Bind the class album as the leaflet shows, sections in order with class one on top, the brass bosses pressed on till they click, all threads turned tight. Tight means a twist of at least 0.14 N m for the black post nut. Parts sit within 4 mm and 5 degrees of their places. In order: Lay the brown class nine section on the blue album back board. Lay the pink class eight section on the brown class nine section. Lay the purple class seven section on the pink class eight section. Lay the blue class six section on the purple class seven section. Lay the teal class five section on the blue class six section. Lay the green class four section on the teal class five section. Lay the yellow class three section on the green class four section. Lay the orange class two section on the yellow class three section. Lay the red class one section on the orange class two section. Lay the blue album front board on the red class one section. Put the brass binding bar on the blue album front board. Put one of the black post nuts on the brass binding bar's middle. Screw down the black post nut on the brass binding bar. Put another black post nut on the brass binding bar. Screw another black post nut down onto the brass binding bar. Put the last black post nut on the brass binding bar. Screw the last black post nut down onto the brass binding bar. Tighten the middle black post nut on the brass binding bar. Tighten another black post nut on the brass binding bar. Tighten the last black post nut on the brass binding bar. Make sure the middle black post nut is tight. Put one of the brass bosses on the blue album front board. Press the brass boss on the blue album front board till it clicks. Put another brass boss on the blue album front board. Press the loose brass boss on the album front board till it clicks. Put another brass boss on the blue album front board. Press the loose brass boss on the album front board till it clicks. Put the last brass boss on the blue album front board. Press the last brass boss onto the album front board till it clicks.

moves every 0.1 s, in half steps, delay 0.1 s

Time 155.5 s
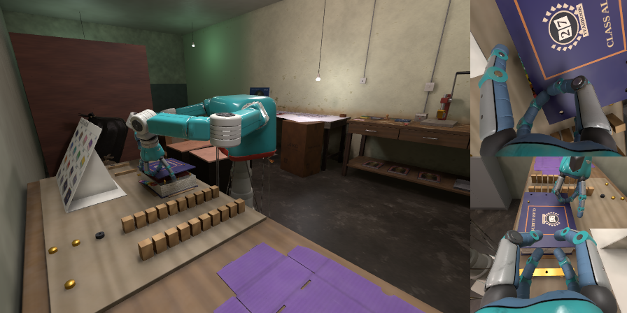C518 R401559502557543430425562477029t500479623i520500623m500521623r479500623e395541608 L420576456499597525538477590000t500506612i576500622m500492611r424500622e490527419

L479498526
L478496528
L481494525
L490494515
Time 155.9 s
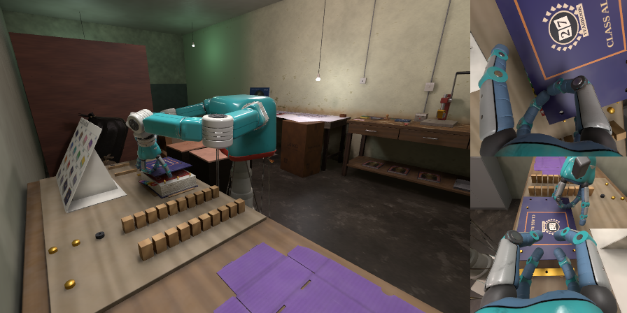C518 R401559502557543430425562477029t500479623i520500623m500521623r479500623e395541608 L416576462499597525538477590000t500506612i576500622m500492611r424500622e484528422

hold
hold
hold
L513498488504500506500
L524500477507502509500
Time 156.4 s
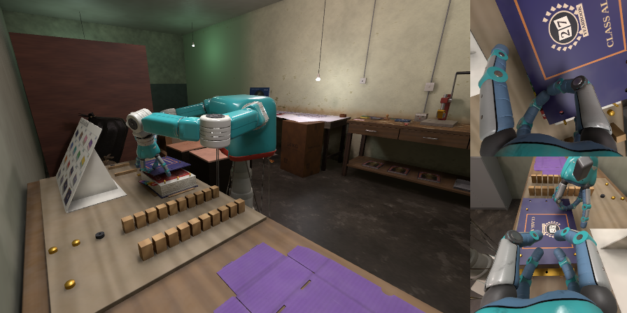C518 R401559502557543430425562477029t500479623i520500623m500521623r479500623e395541608 L415576463499597525538477590000t500506612i576500622m500492611r424500622e483528422

L526498474506502507500
L519496480
L515496484
L518498483
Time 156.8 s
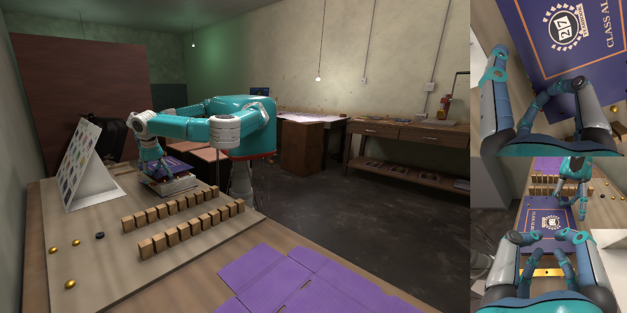C518 R401559502557543430425562477029t500479623i520500623m500521623r479500623e395541608 L419576458495596528540476589000t500506612i576500622m500492611r424500622e490528419

L519498484
L517500485
L508502490
L503506497
